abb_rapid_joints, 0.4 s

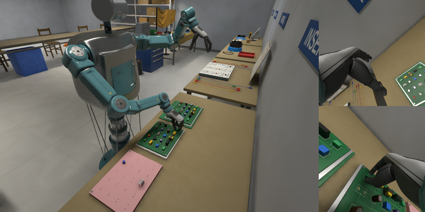R joints 50 4 -82 76 6 -76 81, 488 28 23, 5 -2 -100, 100 -4 6, 2, tips 15 35 124, 16 58 125, 6 45 62. L joints 78 60 -33 109 70 -105 34, 471 349 448, 0 0 -100, -100 0 0, 96, tips 15 12 123, 21 -106 124, 4 -106 125. Torso joints 386. Base. Camera 754 -714 682, -40 75 -53, 88 48 1
T_ROB_R: MoveAbsJ [49.9,3.9,-81.6,76.3,6.0,-75.9,81.2], vmax, fine, tool0;
T_ROB_R: g_MoveTo 1.7;
T_ROB_R: Set_thumb [15.3,34.6,124.1];
T_ROB_R: Set_index [15.9,57.7,125.1];
T_ROB_R: Set_middle [6.4,44.9,62.4];
T_ROB_L: MoveAbsJ [78.2,59.8,-32.6,109.0,69.6,-104.9,33.8], vmax, fine, tool0;
T_ROB_L: g_MoveTo 96.0;
T_ROB_L: Set_thumb [15.2,12.0,123.1];
T_ROB_L: Set_index [21.2,-105.7,124.2];
T_ROB_L: Set_middle [4.1,-106.2,125.3];
Set_torso [386.3];
Set_base [0.0,0.0,0.0];

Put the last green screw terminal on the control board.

T_ROB_R: MoveAbsJ [49.9,3.9,-81.6,76.4,6.0,-76.0,81.2], vmax, fine, tool0;
T_ROB_R: g_MoveTo 7.0;
T_ROB_R: Set_thumb [15.2,30.5,124.2];
T_ROB_R: Set_index [14.9,61.9,125.3];
T_ROB_R: Set_middle [6.3,44.9,62.2];
Set_base [-0.1,-0.3,0.0];
